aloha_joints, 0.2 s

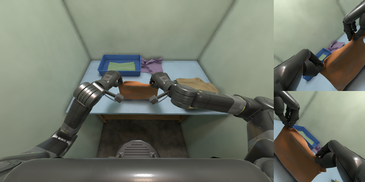R joints 60 50 -74 139 11 -71 70, 428 -91 191, 43 15 -89, 84 30 46, 0, tips 16 38 125, 22 54 127, 1 51 126, -13 47 122, -28 49 109. L joints 22 24 -28 140 10 -83 28, 426 97 201, 43 -14 -89, -85 27 -45, 0, tips 14 -41 125, 22 -53 126, 4 -54 126, -13 -47 122, -28 -48 110. Torso joints 311. Base. Head 0 52. Camera 80 0 593, 59 0 -80, 0 -100 0
[0.388, 0.418, -0.491, 2.443, 0.179, -1.450, 0.483, 0.00, 0.014, -0.041, 0.125, 0.022, -0.053, 0.126, 0.004, -0.054, 0.126, -0.013, -0.047, 0.122, -0.028, -0.048, 0.110, 1.049, 0.878, -1.293, 2.422, 0.194, -1.247, 1.221, 0.00, 0.016, 0.038, 0.125, 0.022, 0.054, 0.127, 0.001, 0.051, 0.126, -0.013, 0.047, 0.122, -0.028, 0.049, 0.109, 0.311, 0.000, 0.000, 0.000, 0.000, 0.906]

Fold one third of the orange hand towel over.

[0.308, 0.425, -0.527, 2.471, 0.112, -1.457, 0.502, 0.00, 0.019, -0.075, 0.106, 0.019, -0.031, 0.116, 0.004, -0.044, 0.121, -0.013, -0.047, 0.122, -0.028, -0.048, 0.110, 1.006, 0.877, -1.339, 2.444, 0.162, -1.274, 1.241, 0.00, 0.019, 0.074, 0.106, 0.019, 0.030, 0.116, 0.005, 0.040, 0.120, -0.013, 0.047, 0.121, -0.028, 0.049, 0.109, 0.311, 0.000, 0.000, 0.000, -0.001, 0.906]
